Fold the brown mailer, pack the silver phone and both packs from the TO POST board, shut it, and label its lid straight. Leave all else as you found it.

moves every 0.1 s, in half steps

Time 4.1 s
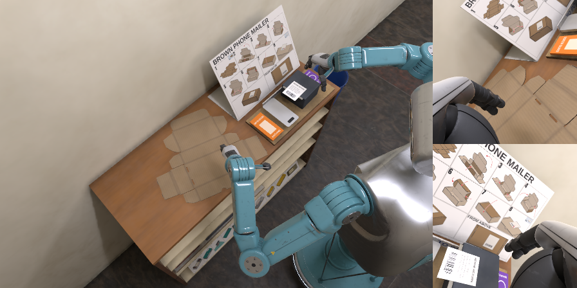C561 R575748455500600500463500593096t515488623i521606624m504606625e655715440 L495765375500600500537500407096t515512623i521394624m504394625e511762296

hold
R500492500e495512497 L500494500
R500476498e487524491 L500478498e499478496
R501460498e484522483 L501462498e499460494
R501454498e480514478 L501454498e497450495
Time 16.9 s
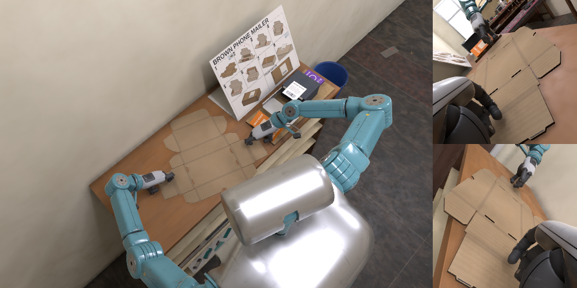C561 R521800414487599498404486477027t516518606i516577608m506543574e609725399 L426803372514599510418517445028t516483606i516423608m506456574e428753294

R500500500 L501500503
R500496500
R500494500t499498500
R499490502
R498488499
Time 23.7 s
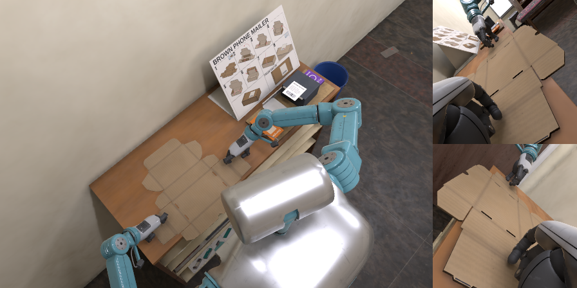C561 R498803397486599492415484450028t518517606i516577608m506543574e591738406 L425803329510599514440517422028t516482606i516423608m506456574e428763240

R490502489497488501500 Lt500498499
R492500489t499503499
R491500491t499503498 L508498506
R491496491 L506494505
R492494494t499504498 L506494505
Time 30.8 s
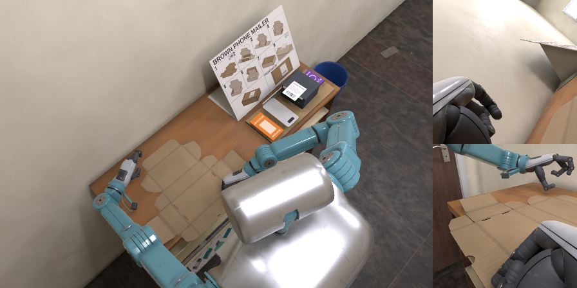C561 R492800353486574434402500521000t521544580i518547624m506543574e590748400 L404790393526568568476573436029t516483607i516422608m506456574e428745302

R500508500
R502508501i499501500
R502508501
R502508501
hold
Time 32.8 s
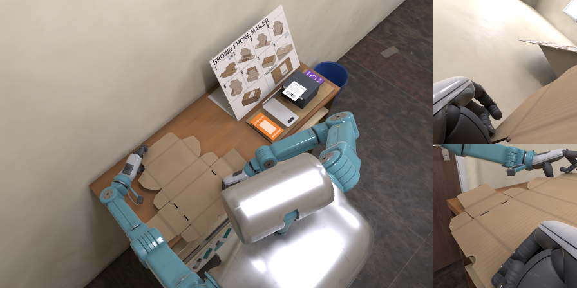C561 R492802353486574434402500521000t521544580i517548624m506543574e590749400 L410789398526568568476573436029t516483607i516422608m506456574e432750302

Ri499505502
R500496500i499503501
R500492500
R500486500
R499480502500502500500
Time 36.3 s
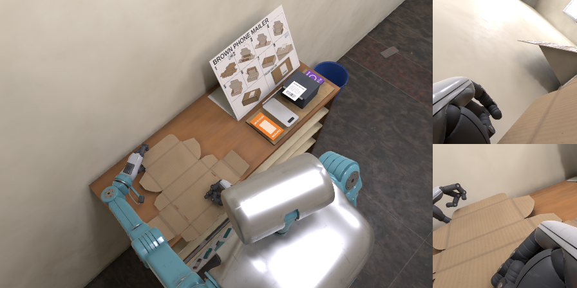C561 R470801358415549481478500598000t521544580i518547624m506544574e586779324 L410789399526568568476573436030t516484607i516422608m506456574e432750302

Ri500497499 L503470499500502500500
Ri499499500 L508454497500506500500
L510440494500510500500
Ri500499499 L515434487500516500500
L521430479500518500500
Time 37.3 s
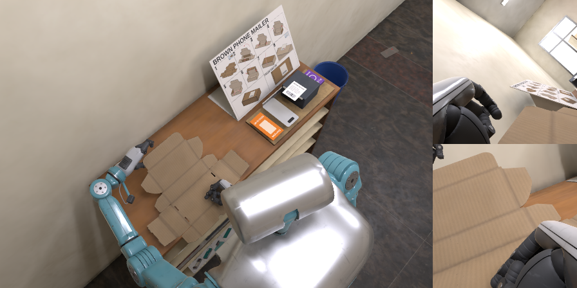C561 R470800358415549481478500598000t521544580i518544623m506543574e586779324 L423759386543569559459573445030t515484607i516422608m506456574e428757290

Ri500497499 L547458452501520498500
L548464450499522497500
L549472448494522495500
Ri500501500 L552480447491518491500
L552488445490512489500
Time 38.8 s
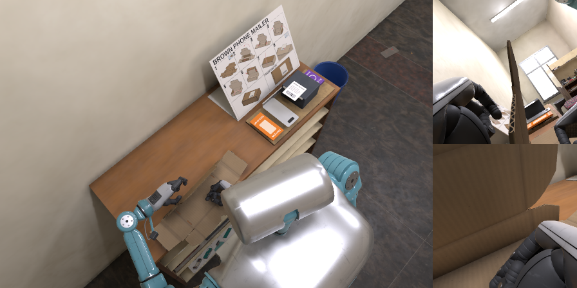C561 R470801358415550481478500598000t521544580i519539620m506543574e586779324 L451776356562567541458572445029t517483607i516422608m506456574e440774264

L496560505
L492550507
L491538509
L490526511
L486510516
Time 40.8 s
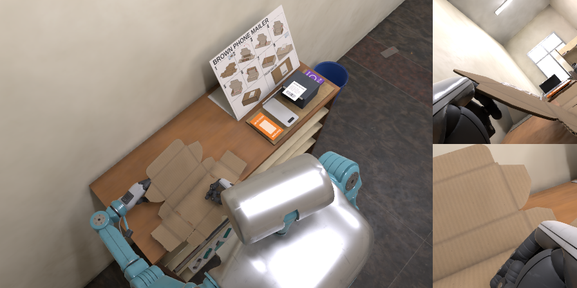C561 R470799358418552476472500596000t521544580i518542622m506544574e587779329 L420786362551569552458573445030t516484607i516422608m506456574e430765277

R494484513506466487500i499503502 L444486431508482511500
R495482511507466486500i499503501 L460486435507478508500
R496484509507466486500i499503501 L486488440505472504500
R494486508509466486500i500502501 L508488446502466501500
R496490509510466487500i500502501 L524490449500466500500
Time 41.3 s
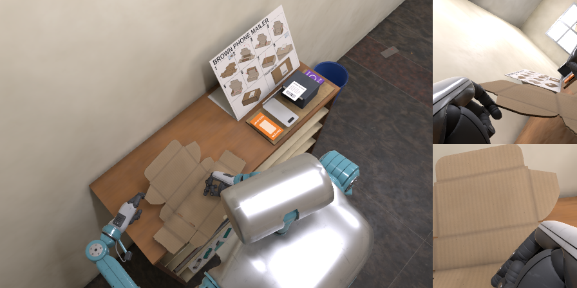C561 R469796360436564458444499583000t521544580i517547624m506544574e586778360 L414782346533569565469573439030t516484607i516422608m506456574e435771254

R498490508512466488500i500501500 L532492446500470500500
R498492508514466489500e480462594 L549496439503482499500
R496492509514466489500 L567500434503494499500
R496492509514466489500 L574504431
R496492509514468489500i500502501 L575504429
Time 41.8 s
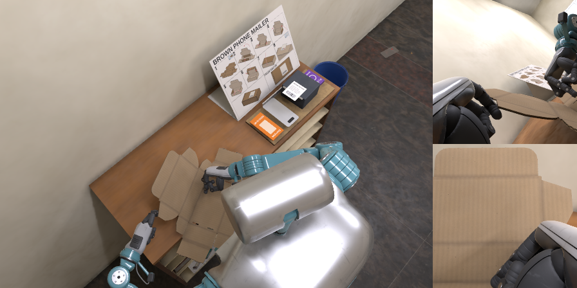C561 R469794362458576450421496561000t521543580i518545623m506544574e581769383 L428782329525568569476573436030t516484607i516422608m506456574e452774231

R497492507514468489500 L575504429
R495490506512466488500 L575506434
R495492506512466488500i499502501 L578514453
R497492507513468491500 L578524475
R497494507514468493500 L581538503e560496486
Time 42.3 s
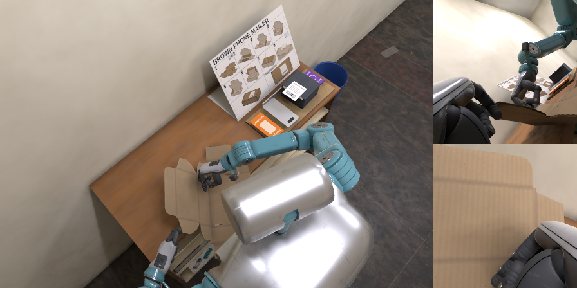C561 R469792364480585451406498535000t521544580i517547624m506544574e573759397 L449786317525568569476573436030t516484607i516422608m506456574e472771216

R497494507515468496500 L584546524
R497496507518468500500 L584550533
R497498505519468502500 L581550534
R497498505518468504500 L574544535
R497498505517468506500 L564538537
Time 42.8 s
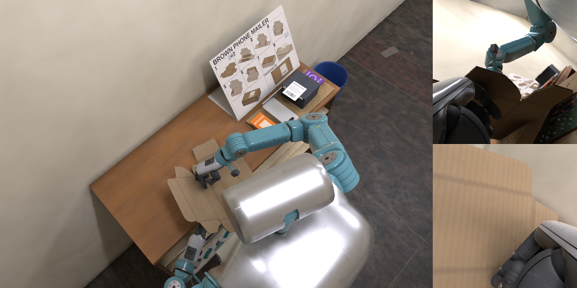C561 R469792366492592462400494506000t521544580i517547624m506543574e567753402 L470798326525568569476573436030t516484607i516422608m506456574e486773219

R497498505517468506500 L548530538
R497500505518468504500 L533520538e503512521
R497500505518468504500 L518510524e493506510
R497500505518468504500
R499498506518468504500
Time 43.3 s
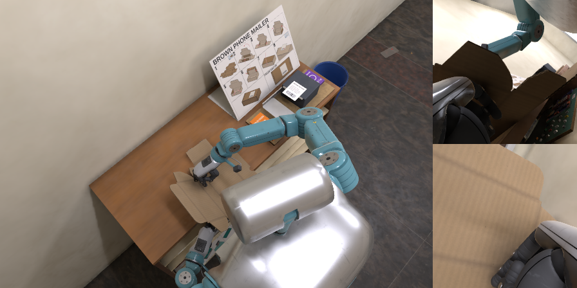C561 R468792368498597476404491475000t521544580i517547624m506544574e562748405 L476802332525568569476573436030t516484607i516422608m506456574e488774223

R500498504518468504500 L500500500
R498498504518468504500
R497498505518468504500
R499500506518468504500
R499500506518466504500
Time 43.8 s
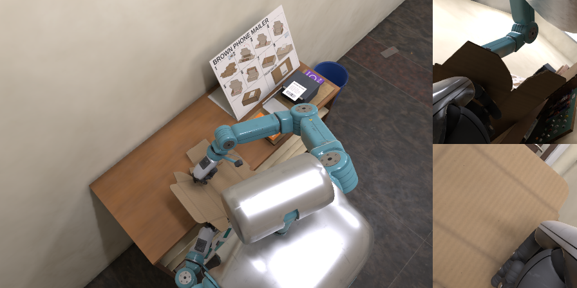C561 R468792370498600492416495446000t521544580i517547624m506544574e558745407 L476802332525568569476573436030t516484607i516422608m506456574e488775223

R500500504517468506500
R500500504515470505500
R501500503510482502500
R499500502504494500500
hold
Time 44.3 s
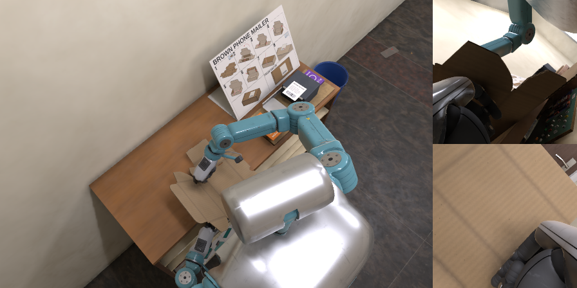C561 R468792371496600501426498432000t521544580i517547624m506544574e555743407 L476802332525568569476573436030t516484607i516422608m506456574e488775223

R500500500
hold
Rt500501502i499504501m500500501
Rt499499516i498519504m500501511
Rt497482538i500538505m498514535
Rt495454540i502545502m498537546
Rt496450524i504542496m498557535
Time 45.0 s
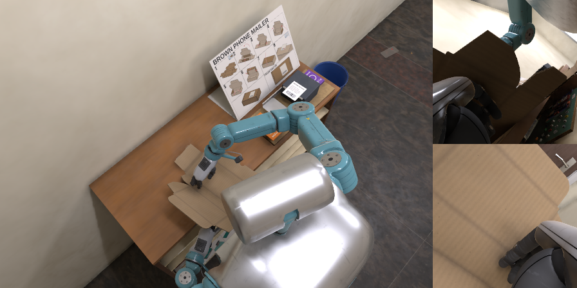C561 R468792371496600501426498433048t516515624i518586629m504568619e555743407 L476802332525568569476573436030t516484607i516422608m506456574e488775223

Rt498463505i504527495m500541515
Rt499483498m501524501
Rt500493498m500512499
hold
hold
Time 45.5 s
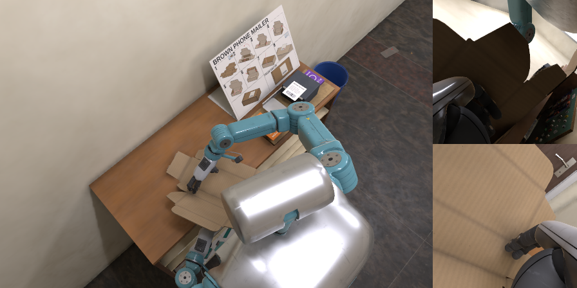C561 R468792371496600501426498433096t515488623i521606624m504606625e555743407 L476802332525568569476573436030t516484607i516422608m506456574e488775223

hold
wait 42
R508500502500484500500t500508502i500498501m500497501 L486496482
R514502504500470500500t500509501i500495501m500494500 L472492465500498500500
R515502505498464499500t500508501 L465492457
R515502505499464497500i500494500m500495500 L461490457
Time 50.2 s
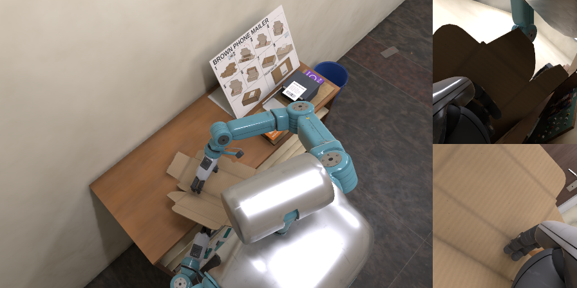C561 R470792372496600500439498421090t516496624i521601625m504601625e554743408 L471801326525568569477573436030t516484607i516422608m506456574e487772219

R517502506499464497500t499502500i500498500m500499500 L443480457
R517502506501464498500t500506501i500496501m500498500 L426468456
R517502506501464498500t500499500i500498500m500497500e485490504 L419454462
R515502505499466497500t500498500 L422446468
R515502505499466497500 L428436475
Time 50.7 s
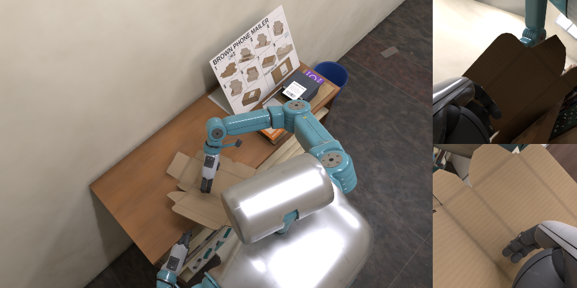C561 R475793373498600499468498405083t515498625i521596625m504597625e550741408 L453791315525568569477573436030t516484607i516422608m506456574e476769213

R518502504499464497500 L439432480
R518502504499464497500 L461454488
R515504505501466498500
R511512505501476498500
R505520503500488500500
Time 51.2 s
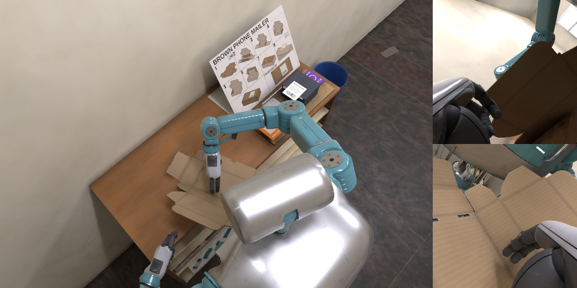C561 R479794375500600498497498400084t515497624i521596625m504597625e546741407 L444782313525568569477573436030t516484607i516422608m506456574e469767211

R503524499
R500526500
R500522500
R500518500
R500514500
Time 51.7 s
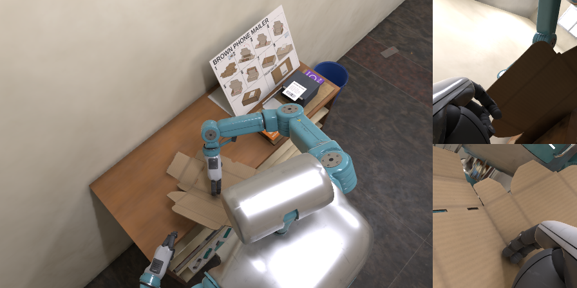C561 R479799374500600498499498400085t515497624i521596625m504597625e545743406 L444782313525568569477573436030t516484607i516422608m506456574e469767211

R500516500
hold
R501516503 L499500502
Rt499502500
hold
hold
Rt498503500m500500501
Rt498503501
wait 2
Rm499500501 L496500503
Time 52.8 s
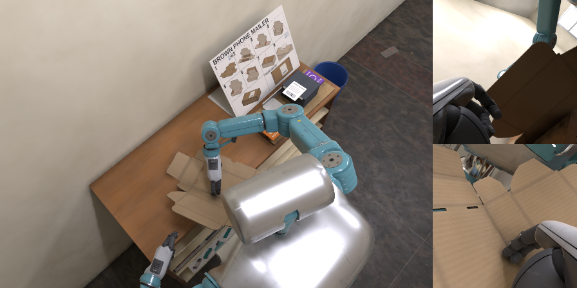C561 R479800374499600499499499400085t516496624i521596625m505596625e545744406 L445782313525568569477573436030t516484607i516422608m506456574e469767211

Rt497504500
hold
hold
R494514508499506497500
R486510516499512497500t497504501m499500502
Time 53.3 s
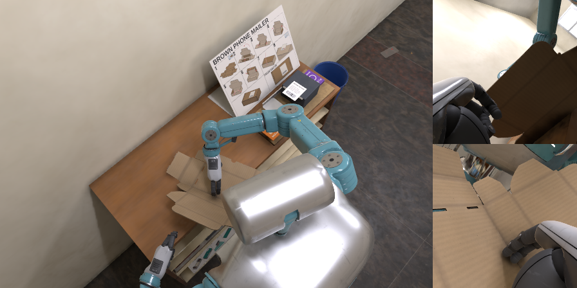C561 R479800375500600498497498400085t516497624i521596625m505597625e545744406 L444782313525568569477573436030t516484607i516422608m506456574e468767211

R478510523500516500500
R472512527500520500500m499498501 L499502502
R470512526500526500500t496499500m499497500
R470512526500530500500t497498500m499501500e498498499
R474512523498532499500t499502500i500497501m500501500e504498502
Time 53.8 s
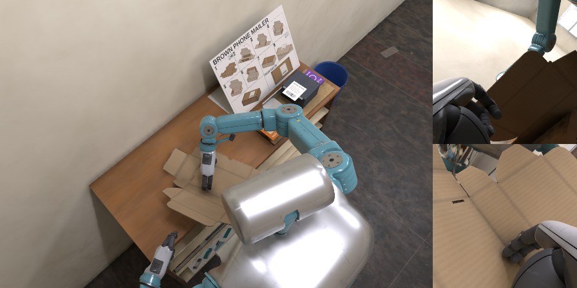C561 R472799380500600499477499403081t515501625i521596625m504598626e544743406 L444782313525568569477573436030t516484607i516422608m506456574e469767211

R478512518498534499500t500506500i500494501m500500499
R481512513500534500500t500508500i500493501m500498500
R482512509497534501500m500497500
R486512507497534501500t498503500i500499500m500498500
R488512503497530501500t497501500i500502500
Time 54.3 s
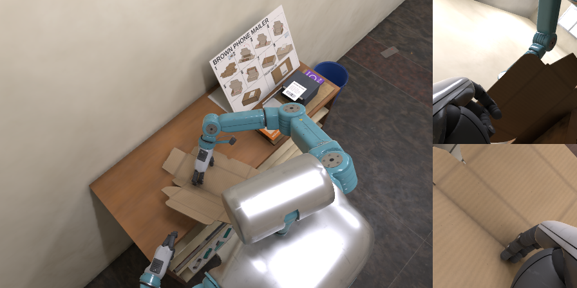C561 R467799383500600499449499414075t518504625i521589626m504597625e547743406 L444782313525568569477573436030t516484607i516422608m506456574e469767211

R491512500497518501500t497499500i500504500
R496512500499508502500t498499500m500501500
R500510500499502502500t498499500i500503499
hold
Ri500502499
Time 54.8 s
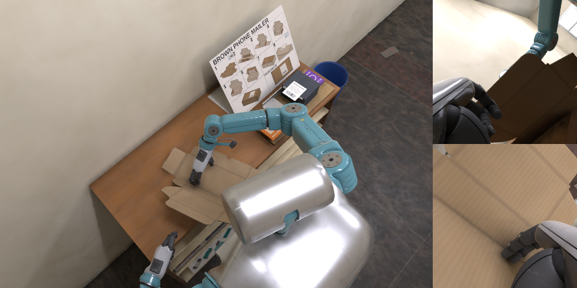C561 R466800383499600499442499419081t517500625i521594626m505596625e548743406 L444782313525568569477573436030t516484607i516422608m506456574e469767211

R502506501t498502500i500498500
R502496501m499502500
R500488500
R498480499t499498500i500503500
R489474504501498503500t500496499i500504499m500499500
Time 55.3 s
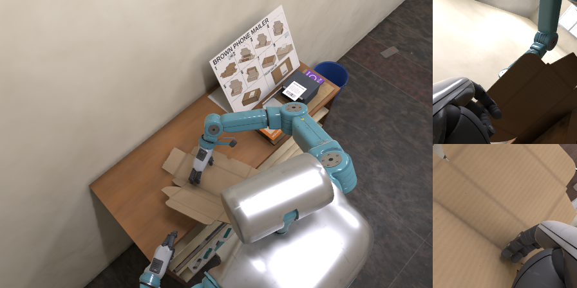C561 R466797383499600499442498419080t515501625i521593626m504598625e549743407 L444782313525568569477573436030t516484607i516422608m506456574e469767211

R472472513506494507500
R452470522511488514500t500495500i500505500m500502500 L500500500
R439470526516486518500m500502500
R431476529516486523500t500498500
R430492531517490526500e461492488
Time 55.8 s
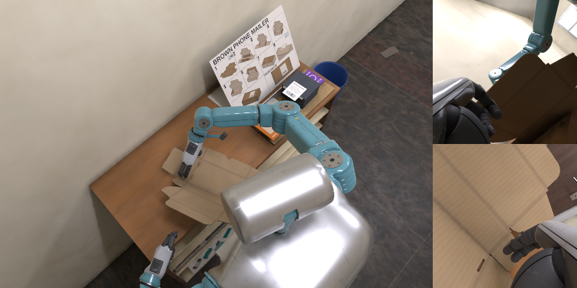C561 R453790389486599508450499413090t515494625i521600625m504599625e540740406 L444782313525568569477573436030t516484607i516422608m506456574e469767211

R430502531516494527500e467498486
R432506532515494529500e470504484
R447504524513496524500
R474502512507498512500
hold
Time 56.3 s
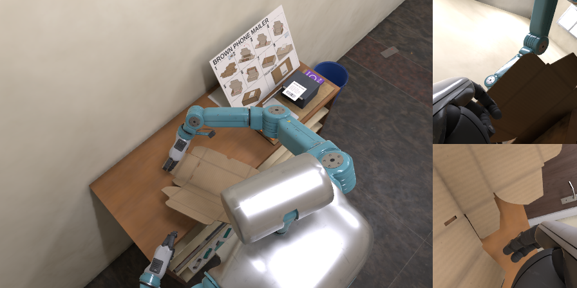C561 R438790396466592517455500411090t515494624i521600625m504599625e533740403 L444782313525568569477573436030t516484607i516422608m506456574e469767211

hold
hold
hold
Rt500496499i500505498m500502499
Rt499486495i500515493m500511496
Rt499478490i500520489m500522490
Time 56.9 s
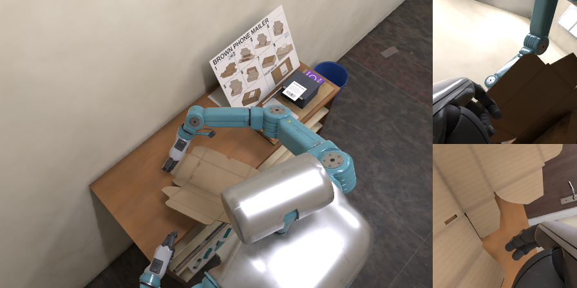C561 R438790396465592518455500411096t515485622i521610621m504606622e533740403 L444782313525568569477573436030t516484607i516422608m506456574e469767211

Rt502475484i500524484m500522488
Rt499484488m500519488
Rt499492492m500511492
Rt500497496
hold
R500502500t501503502i500497502m500497502
